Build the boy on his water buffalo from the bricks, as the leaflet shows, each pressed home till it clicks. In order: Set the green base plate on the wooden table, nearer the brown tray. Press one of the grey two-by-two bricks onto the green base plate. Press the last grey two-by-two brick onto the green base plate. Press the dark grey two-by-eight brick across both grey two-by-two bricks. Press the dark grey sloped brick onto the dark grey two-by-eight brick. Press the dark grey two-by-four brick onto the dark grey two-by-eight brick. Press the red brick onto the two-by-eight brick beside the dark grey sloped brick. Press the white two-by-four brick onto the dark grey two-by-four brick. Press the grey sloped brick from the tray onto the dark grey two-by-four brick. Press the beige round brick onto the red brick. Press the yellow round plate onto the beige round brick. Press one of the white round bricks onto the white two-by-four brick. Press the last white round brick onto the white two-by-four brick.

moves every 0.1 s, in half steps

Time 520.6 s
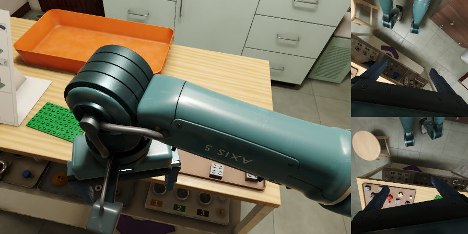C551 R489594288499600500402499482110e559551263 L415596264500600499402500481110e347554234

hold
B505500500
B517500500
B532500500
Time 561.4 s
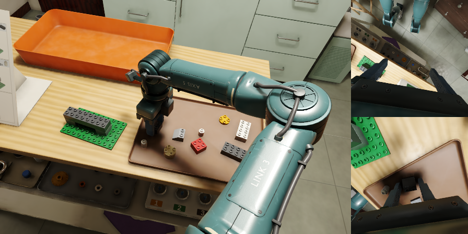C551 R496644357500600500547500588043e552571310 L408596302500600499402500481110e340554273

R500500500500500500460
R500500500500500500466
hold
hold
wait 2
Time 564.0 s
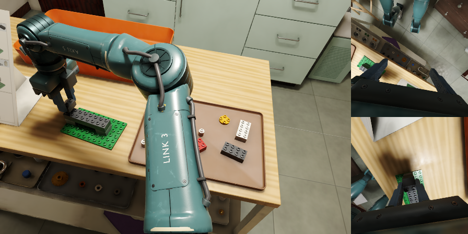C551 R436630362500600500535500594030e500567324 L408596302500600499402500481110e340554273

hold
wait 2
R502504498
R504508496
R506508495
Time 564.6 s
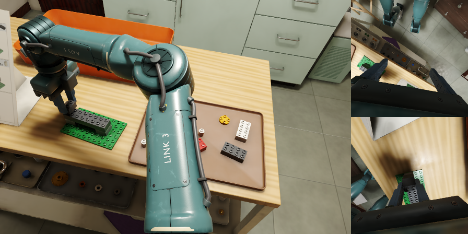C551 R436631362500600500535500594030e501567324 L407596302500600499402500481110e340554273

R504508498
R504506498
R504506498
R504506500
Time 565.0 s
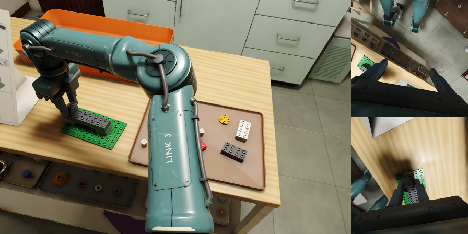C551 R437633361500600500535500594030e502567324 L408596302500600499402500481110e340554273

R502506500
R500508500
R500512500
R500518500
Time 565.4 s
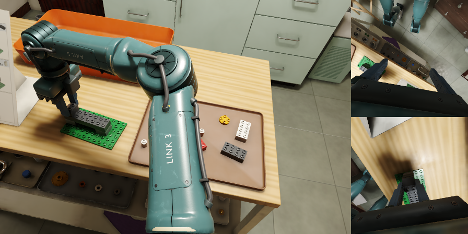C551 R437633361500600500535500594030e502568324 L408596302500600500402500481110e340554273

R500524500500500500500
R500522500
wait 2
R500510500
R500502500500500500512
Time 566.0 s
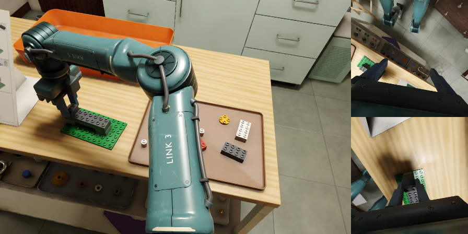C551 R437634361500600500535500594030e502568324 L408596302500600500402500481110e340554273

R500500500
hold
R500498500
hold
hold
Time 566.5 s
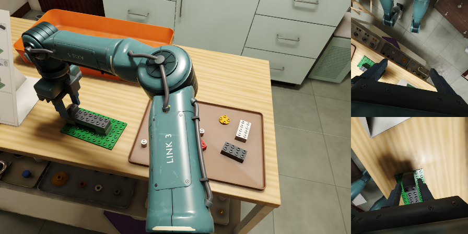C551 R437634361500600500535500594042e502568324 L407596302500600499402500481110e340554273

R500490500
R504476500
R516460497
R532450493
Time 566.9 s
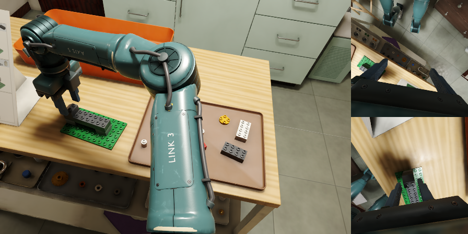C551 R439629361500600500535500594042e504565324 L407596302500600499402500481110e340554273

R559460489500502500500
R587480482500504500503e587474486
R600496479498504500500e599484481
R602502477498504500500e598494477
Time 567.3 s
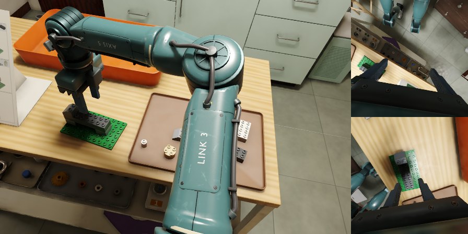C551 R456623358499600501537500593045e522560321 L408596302500600499402500481110e340554273

R602508477e596500471
R602506479500504500500e591502466
R602506479
R602506477498504498500
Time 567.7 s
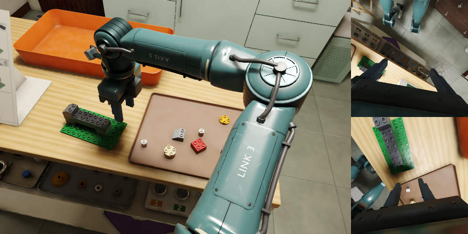C551 R479624353499600501539500592045e543561313 L407596302500600499402500481110e340554273

R602506479
R602506479500504498500
R604506478500504500500
R602506479
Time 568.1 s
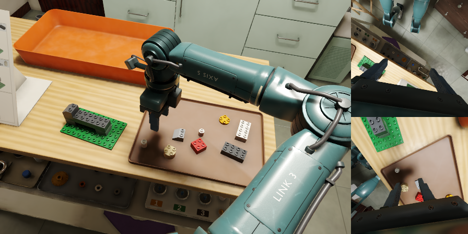C551 R502626348499600500542500591045e561566301 L407596302500600499402500481110e340554273

R602506479500504498500e562526434
R600506479500504498500e556528433
R600506479e550536433
R602506479500504498500
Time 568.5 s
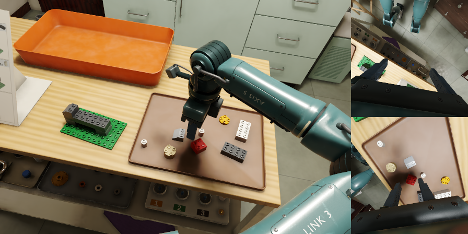C551 R522627343499600501544500590045e574573286 L407596302500600499402500481110e340554273

R602506479
R599510481500504500500
R583520484
R561528488498502498500
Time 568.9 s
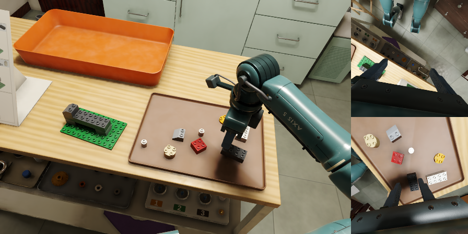C551 R546630338499600501546500589045e581583272 L408596302500600499402500481110e340554273

R535528493498502498500
R514524497
R502514500
R500504500
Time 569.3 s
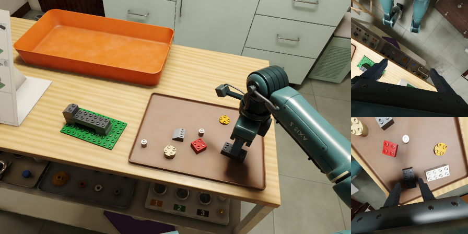C551 R551635337500600500547500588045e582585269 L408596302500600499402500481110e340554273

hold
hold
hold
R498504500
R498510500
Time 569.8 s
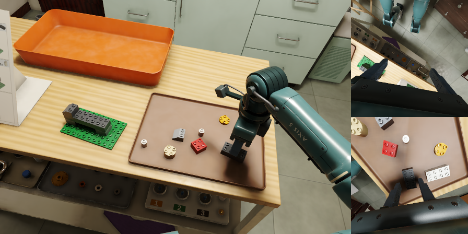C551 R550636337500600500547500588045e582585269 L408596302500600499402500481110e340554273

R500520500502500500500
R500526502
R500530502
R500528500
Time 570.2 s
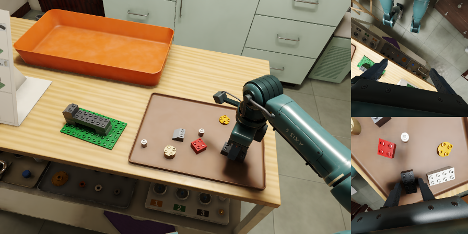C551 R550641338500600501547500588045e582586269 L408596302500600499402500481110e340554273

R500522500
R500512500
R500506500
hold
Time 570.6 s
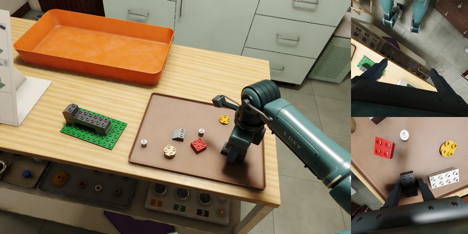C551 R550644338500600501547499588045e582586269 L408596302500600499402500481110e340554273

hold
R500500500500500498460
R500500500500500498460
R500500500500500500460
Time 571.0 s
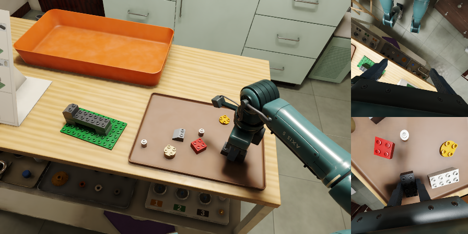C551 R550644338501600501547499588031e582586269 L407596302500600499402500481110e340554273

R500500500500500500466
hold
hold
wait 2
R500490500
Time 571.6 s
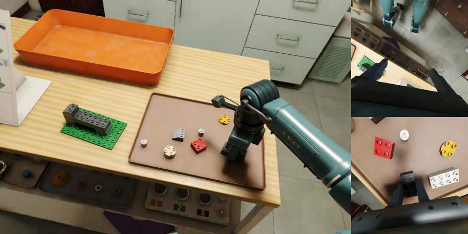C551 R550644338501600500547499588030e582586269 L408596302500600499402500481110e340554273

R498478500
R494458501
R484444503500498500500
R457444508
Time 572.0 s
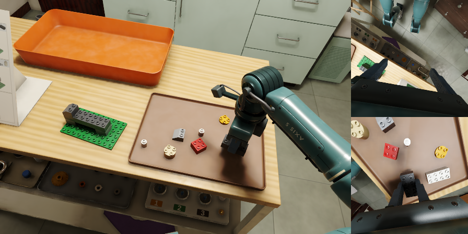C551 R548634338501600501547499588030e581585270 L408596302500600499402500481110e340554273

R429452513500496500500
R411468516500496500500e475454557
R403482517500496502500e469448559
R401488517500496502500e463454562
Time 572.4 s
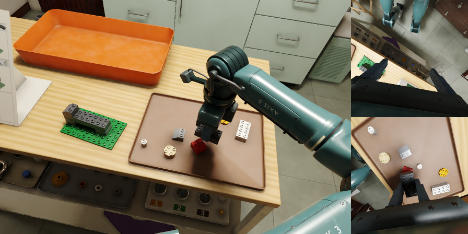C551 R528627342501600501544499590030e576575282 L407596302500600499402500481110e340554273

R401490517500496500500
R399490517500496500500
R399488517500496502500
R401488517500496502500
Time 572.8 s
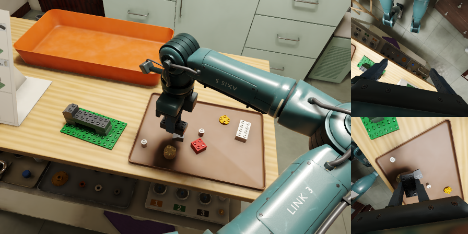C551 R505625346501600501541499591030e565567297 L407596302500600499402500481110e340553273

R403490519500496502500e433466556
R401490519500496502500
R401488519500496500500
R401488517500496500500
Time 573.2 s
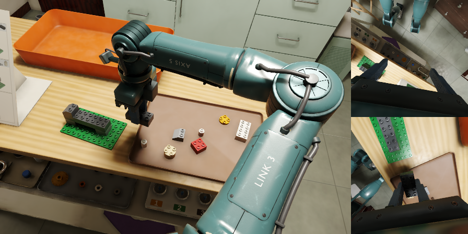C551 R483623350501600500538500592030e549561309 L408596302500600499402500481110e340554273

R401490517502496502500
R401494519502494502500e415490538
R409504518e417492532
R431524512500498500500
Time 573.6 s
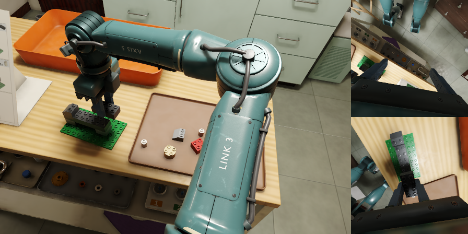C551 R462622354500600501535499594030e530559318 L407596302500600499402500481110e340553273

R457542508500498502500
R480540504
R494526503
R498512500
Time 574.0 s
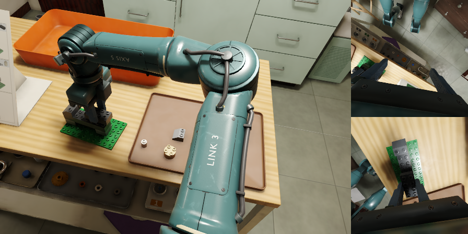C551 R458630354499600501535500594030e525562320 L408596302500600499402500481110e340553273

R500504500
hold
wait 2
R502504500500500498500
R504508498
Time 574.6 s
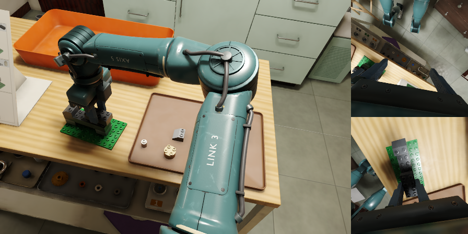C551 R458630354500600501535499594030e525562321 L408596302500600499402500481110e340553273

R506508497
R506508497
R504506498
R502506498
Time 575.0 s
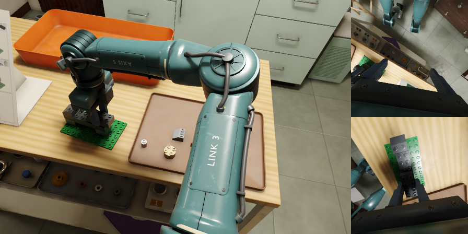C551 R459632354500600501535499594030e525563321 L408596302500600499402500481110e340553273

R502506498
R502506498
R502508500
R502514500
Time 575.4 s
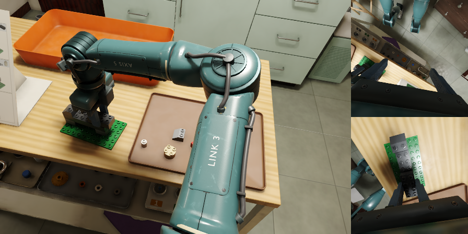C551 R459633354500600501535499594030e526563321 L407596302500600499402500481110e340553273

R502520500
R502526500
R502524500
hold
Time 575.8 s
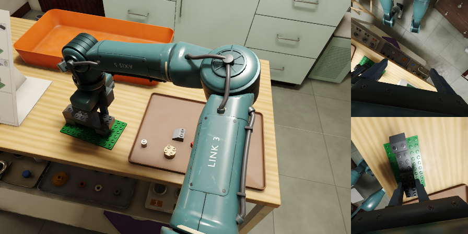C551 R459634354500600501535499594030e526564321 L408596302500600500402500481110e340553273

hold
R500512500
R500502500500500500512
R500500500
hold
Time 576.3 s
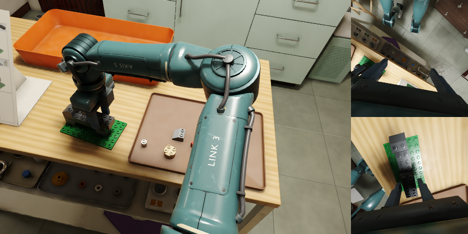C551 R459634354500600501535499594042e526564321 L407596302500600499402500481110e340554273

hold
hold
hold
R500490500
R504476500
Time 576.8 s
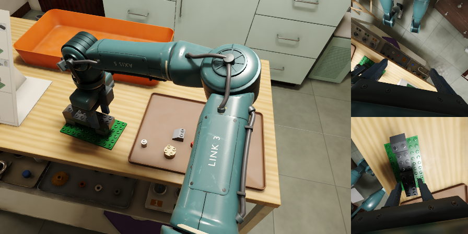C551 R459632354500600501535499594042e526563321 L407596302500600499402500481110e340553273

R516460499500504500500
R532452495500510500500
R561464488500518500500
R587484484500524500503e577488463
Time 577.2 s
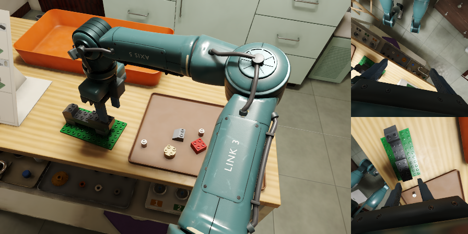C551 R470624352500600502544499590042e533560317 L407596302500600499402500481110e340553273

R601502483498526500500e583498458
R601508481498526500500
R603510481500528498500
R603510483500528498500
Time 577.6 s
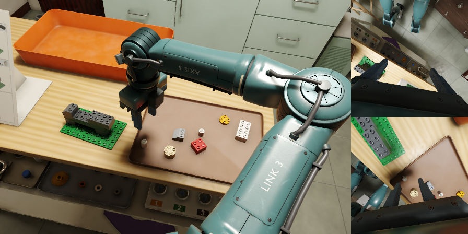C551 R493625348500600501562499579045e552561307 L408596302500600499402500481110e340554273

R601510483498528500500
R601512481498528500500
R601512483500526498500
R595514483500526498500e553530439
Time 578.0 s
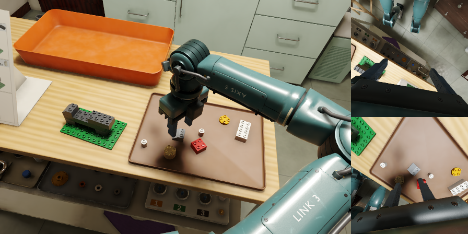C551 R515628344500600501577500564045e568569293 L408596302500600499402500481110e340554273

R579524485498524500500e541530448
R559530489498518500500e527526463
R536530495500512498500e514520481
R512522499500508498500e506516495
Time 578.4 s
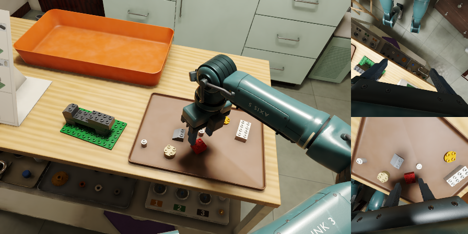C551 R526634342500600500584500554045e575574284 L408596302500600499402500481110e340554273

R502514500e500508502
hold
hold
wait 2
R500504500
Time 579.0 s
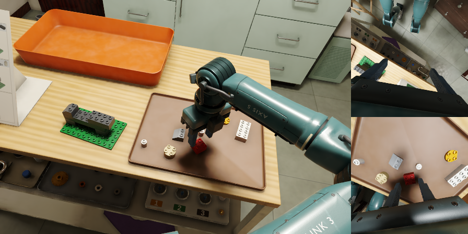C551 R526635342500600500585500553045e575575285 L408596302500600499402500481110e340554273

R500508502
R500518502
R500526502502502500500
R500530502
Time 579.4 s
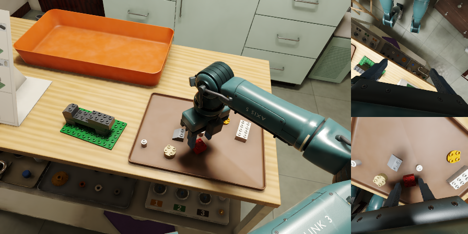C551 R526639342500600500585499552045e575576285 L407596302500600499402500481110e340554273

R500528500
R500522500
R500514500
hold
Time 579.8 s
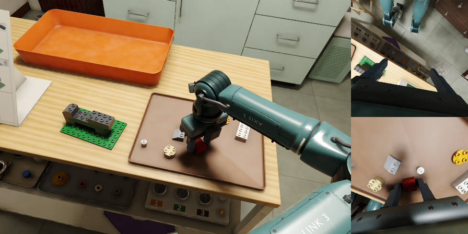C551 R526644342500600501585499552045e575577285 L408596302500600499402500481110e340554273

hold
R500500500500500500460
R500500500500500500460
R500500500500500500461
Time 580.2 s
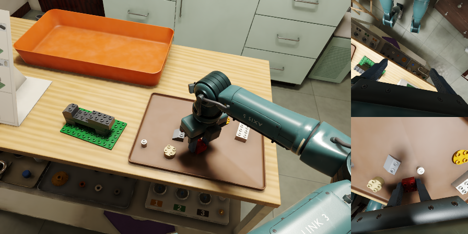C551 R526644342500600501585499552031e575577285 L408596302500600499402500481110e340554273

hold
hold
hold
R500490500
R498478500500498500500
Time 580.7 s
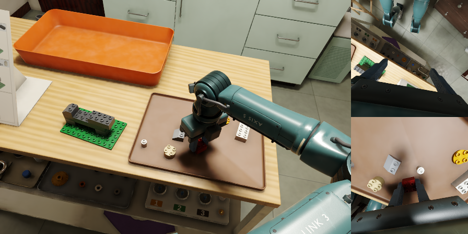C551 R526643342500600501585499552030e575577285 L408596302500600499402500481110e340554273

R494460501
R484446503500494500500
R459444510500486500500
R433450516500480500500
